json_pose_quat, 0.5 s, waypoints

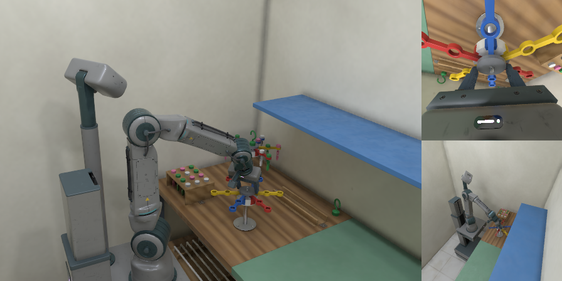R 463 57 165, 38 28 -88, -61 80 -1, 61. Base. Camera -287 -1035 934, 43 81 -40, 89 -46 3
{"arm": {"position": [0.463, 0.057, 0.165], "rotation": [0.232, -0.311, 0.919, 0.074], "gripper": 0.061}, "base": [0.000, 0.000, 0.000]}

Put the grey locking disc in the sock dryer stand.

{"arm": {"position": [0.463, 0.057, 0.164], "rotation": [0.232, -0.317, 0.917, 0.074], "gripper": 0.074}}
